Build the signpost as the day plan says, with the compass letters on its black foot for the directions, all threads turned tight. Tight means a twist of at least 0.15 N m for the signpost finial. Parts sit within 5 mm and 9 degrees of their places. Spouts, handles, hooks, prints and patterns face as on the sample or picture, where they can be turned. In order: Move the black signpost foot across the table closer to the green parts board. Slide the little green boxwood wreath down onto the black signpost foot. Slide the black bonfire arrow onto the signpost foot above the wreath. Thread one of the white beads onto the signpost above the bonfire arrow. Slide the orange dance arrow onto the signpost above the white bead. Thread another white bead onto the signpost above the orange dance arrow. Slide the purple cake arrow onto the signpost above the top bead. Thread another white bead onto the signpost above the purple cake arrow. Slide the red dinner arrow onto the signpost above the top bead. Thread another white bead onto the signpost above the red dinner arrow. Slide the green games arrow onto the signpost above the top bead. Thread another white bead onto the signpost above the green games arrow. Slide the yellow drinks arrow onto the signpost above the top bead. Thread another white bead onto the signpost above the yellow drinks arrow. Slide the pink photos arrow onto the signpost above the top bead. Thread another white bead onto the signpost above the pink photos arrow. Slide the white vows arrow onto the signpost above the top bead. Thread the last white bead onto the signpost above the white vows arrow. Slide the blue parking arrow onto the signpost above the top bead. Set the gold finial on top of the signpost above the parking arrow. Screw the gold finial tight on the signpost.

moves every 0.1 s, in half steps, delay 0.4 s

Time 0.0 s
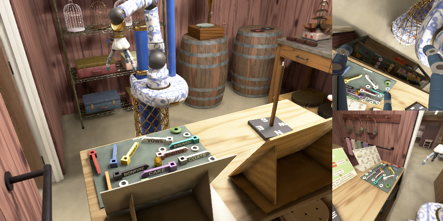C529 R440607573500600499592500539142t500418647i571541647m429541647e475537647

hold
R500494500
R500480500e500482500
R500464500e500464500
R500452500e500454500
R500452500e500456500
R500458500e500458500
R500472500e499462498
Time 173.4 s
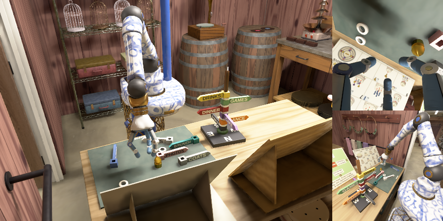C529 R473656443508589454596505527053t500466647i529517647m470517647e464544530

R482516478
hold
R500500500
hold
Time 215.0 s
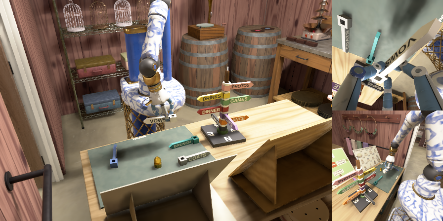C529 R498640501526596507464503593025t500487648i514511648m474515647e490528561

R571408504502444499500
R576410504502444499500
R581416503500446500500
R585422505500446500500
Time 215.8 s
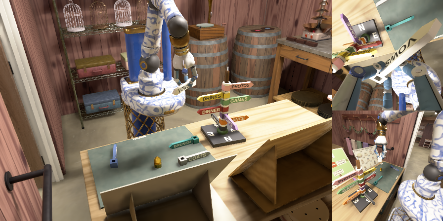C529 R523601503513597522410503543025t500487648i514511648m474515647e492528566

R610464508502446499500
R609476509502448499500
R593488509502456499500
R569498505502468499500
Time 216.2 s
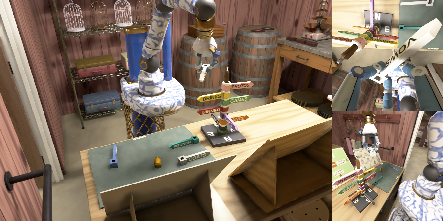C529 R543588505504597525400503505025t500487648i514511648m474515647e504533560

R537500504502482499500
hold
hold
R500500500502500499500
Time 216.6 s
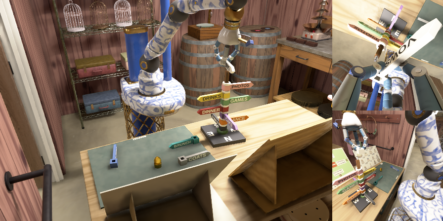C529 R562583507495597525404502473025t500487648i514511648m474515647e517543552

hold
R500500500
R498502501
R500518500498496501500
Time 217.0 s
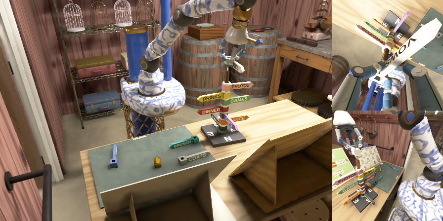C529 R565583507494597525405503468025t500487648i514511648m474515647e518545551

R500536500498494504500
R500540500498494504500
R500532500
R500526500
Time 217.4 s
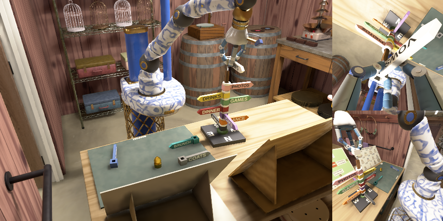C529 R565584507494597526405503467025t500487648i514511648m474515647e518544551

R500524500
R500526500
R500530500
R500538500e505498512
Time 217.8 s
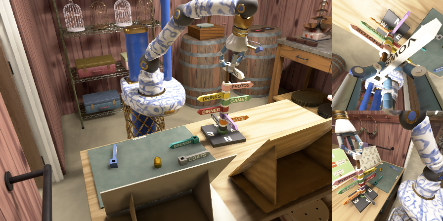C529 R565592507492597524407501464025t500487648i514511648m474515647e519544553

R500544500e506500511
R500538500
R499526498
R500514500
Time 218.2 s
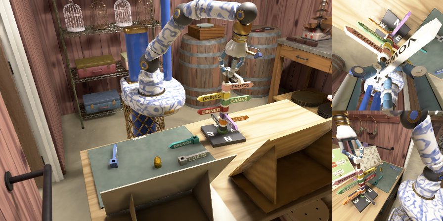C529 R565598507491597524407501464025t500487648i514511648m474515647e519544554

R500504500
hold
hold
Rt500509496i497494498m504494499
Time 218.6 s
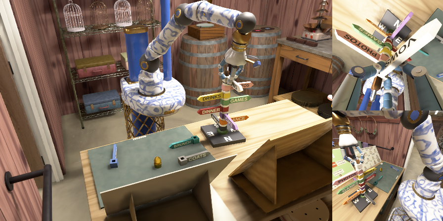C529 R565605507491597525407501464025t500487648i514511648m474515647e520544555

Rt500502499i499498500m501499500
Rt500499500i501500500m499500500
R499496498t500499500i502500500m499501500
R503480487t500499500i502501500m498501500
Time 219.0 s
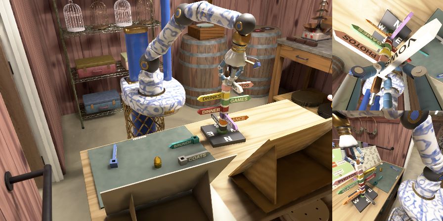C529 R565605507492597524407501464025t500487648i514511648m474515647e520544555

R506464472t500498500i503501500m497501500
R490456456500498500500t500491498i508503499m494503499
R466460450502490499500t500485499i511504499m491505500
R440480443503470500500t500484499i512505499m490505499
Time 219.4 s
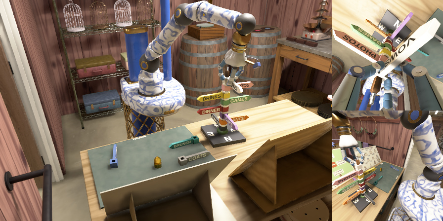C529 R565605507492597524407501464029t500484648i515512648m473517647e520544554

R422508440504452502500t500490500i508503500m494503500
R418530438505442503500m499500500
R416540439505438503500m502499500
R421544438505438503500m503498500
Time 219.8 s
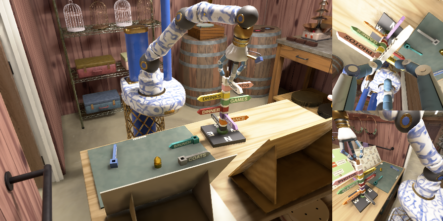C529 R561596497491597524409501459047t500473647i523515647m466520647e519548546

R422548440504438505500m504498500
R425552440504438505500m504498500
R426552442504438505500m504497500
R425554440502436506500m504497500
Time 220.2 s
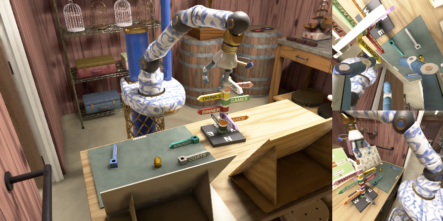C529 R544603484480596521433502426058t500466647i529517647m463521647e516550540

R428556440501438507500m504498500
R430556444499438506500
R429556445499438506500
R427556443499438506500
